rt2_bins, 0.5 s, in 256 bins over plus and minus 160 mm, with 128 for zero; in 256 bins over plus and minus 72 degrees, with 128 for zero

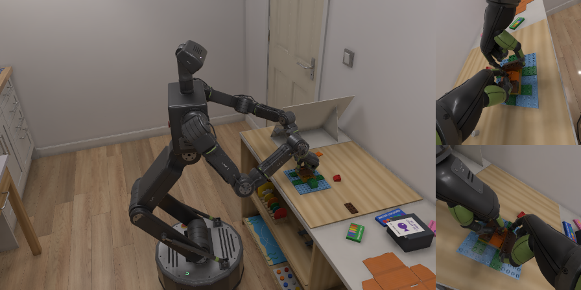R 540 -152 80, -12 19 -98, 98 15 -9, 37, tips 13 13 124, 15 84 125, 7 45 63, -10 43 56, -22 42 51. L 525 -68 69, -11 -3 -99, -62 79 4, 0, tips 33 -78 94, 28 -112 121, 5 -41 64, -9 -38 59, -22 -37 54. Base. Camera 6 -1532 1118, 8 85 -52, 99 -12 -5

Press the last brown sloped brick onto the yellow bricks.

0 131 124 127 129 128 128 197 129 128 129 128 128 128 128 128 128 128 128 128 128 128 128 129 129 151 128 128 128 255 128 128 128 129 130 129 128 128 128 128 128 128 128 128 128 128 128 128
